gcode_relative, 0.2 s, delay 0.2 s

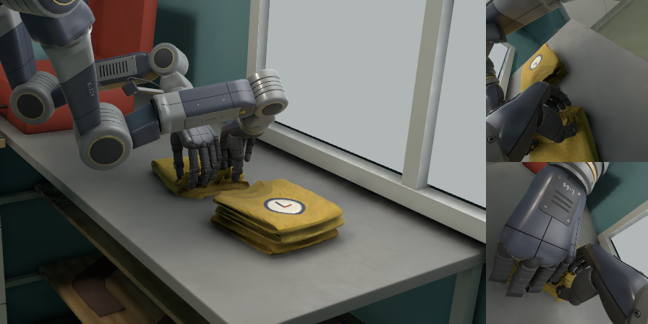R 496 -88 39, 2 10 -99, 22 97 10, 37, tips 15 21 124, 21 73 125, 4 73 125, -12 74 122, -28 75 109. L 396 -84 36, 0 4 -100, -8 100 4, 36, tips 15 -21 124, 21 -73 125, 4 -73 125, -12 -73 122, -28 -75 109. Base. Camera -205 -1252 527, 50 80 -33, 86 -51 5

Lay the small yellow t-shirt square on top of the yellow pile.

T1 G91 G1 X3.3 Y-3.0 Z-0.1 A1.2 B-0.4 C0.8 S47.7
T2 G91 G1 X-0.3 Y-3.1 Z0.5 A1.4 B0.1 C-0.4 S48.3
